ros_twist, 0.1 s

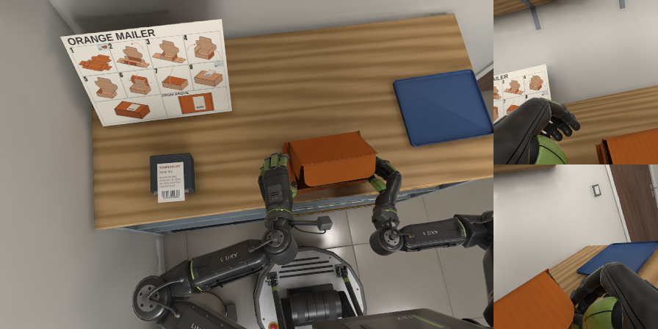R 476 -101 110, 83 33 -44, 46 -86 22, 0, tips 15 41 125, 21 58 126, 4 53 125, -12 47 121, -27 51 109. L 461 142 185, 44 -37 -81, -89 -24 -38, 56, tips 15 -11 124, 21 -82 125, 4 -82 126, -13 -82 122, -27 -85 109. Base. Camera 284 280 1026, 24 -4 -97, -11 -99 1

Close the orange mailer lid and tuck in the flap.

right_twist: {linear: {x: 0.000, y: 0.000, z: 0.000}, angular: {x: 0.00, y: 0.00, z: 0.00}}
right_gripper: {position: 0.000}
right_thumb: {thumb_x: 0.000, thumb_y: 0.000, thumb_z: 0.000}
right_index: {index_x: 0.000, index_y: 0.000, index_z: 0.000}
right_middle: {middle_x: 0.000, middle_y: 0.000, middle_z: 0.000}
right_ring: {ring_x: 0.000, ring_y: 0.000, ring_z: 0.000}
right_little: {little_x: 0.000, little_y: 0.000, little_z: 0.000}
left_twist: {linear: {x: 0.027, y: -0.064, z: 0.023}, angular: {x: 0.37, y: 0.23, z: -0.51}}
left_gripper: {position: 0.056}
left_thumb: {thumb_x: 0.000, thumb_y: 0.000, thumb_z: 0.000}
left_index: {index_x: 0.000, index_y: 0.000, index_z: 0.000}
left_middle: {middle_x: 0.000, middle_y: 0.000, middle_z: 0.000}
left_ring: {ring_x: 0.000, ring_y: 0.000, ring_z: 0.000}
left_little: {little_x: 0.000, little_y: 0.000, little_z: 0.000}
cmd_vel: {linear: {x: 0.000, y: 0.000}, angular: {z: 0.00}}
